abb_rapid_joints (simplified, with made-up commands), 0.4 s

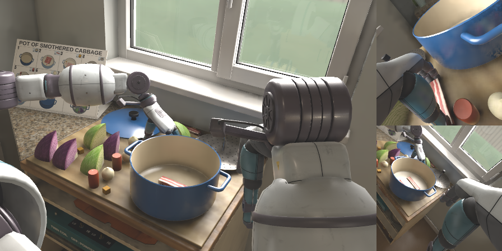R joints 34 66 44 131 -86 104 -170, 450 -453 295, 1 0 -100, 92 39 1, 119, tips 21 -14 152, 30 130 154, 6 130 154. L joints 107 26 -79 78 102 -64 -44, 808 -39 32, 0 0 -100, -2 100 0, 112, tips 21 12 152, 30 -119 155, 6 -121 154. Torso joints 395. Base. Camera -23 -551 672, 79 39 -48, 48 -87 9
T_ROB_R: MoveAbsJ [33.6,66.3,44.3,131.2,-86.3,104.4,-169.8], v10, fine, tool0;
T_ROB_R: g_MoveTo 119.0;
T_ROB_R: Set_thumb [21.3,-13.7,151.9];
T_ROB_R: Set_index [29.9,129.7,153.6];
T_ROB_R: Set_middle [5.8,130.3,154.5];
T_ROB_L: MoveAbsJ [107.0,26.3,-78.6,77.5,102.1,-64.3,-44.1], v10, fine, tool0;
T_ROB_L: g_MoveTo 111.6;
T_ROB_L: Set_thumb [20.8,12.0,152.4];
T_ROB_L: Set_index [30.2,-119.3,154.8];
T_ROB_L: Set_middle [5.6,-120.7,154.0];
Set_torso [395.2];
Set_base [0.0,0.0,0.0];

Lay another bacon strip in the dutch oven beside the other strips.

T_ROB_R: MoveAbsJ [33.7,66.3,44.4,131.3,-86.2,104.4,-169.8], v10, fine, tool0;
T_ROB_R: Set_thumb [21.2,-13.5,151.9];
T_ROB_R: Set_index [30.0,129.5,153.6];
T_ROB_R: Set_middle [5.7,130.2,154.5];
T_ROB_L: MoveAbsJ [108.5,26.4,-77.7,78.1,102.5,-66.1,-42.8], v60, fine, tool0;
T_ROB_L: g_MoveTo 96.0;
T_ROB_L: Set_thumb [21.0,0.8,155.2];
T_ROB_L: Set_index [30.0,-112.0,155.8];
T_ROB_L: Set_middle [5.6,-116.6,154.3];
Set_base [-0.1,0.0,0.0];
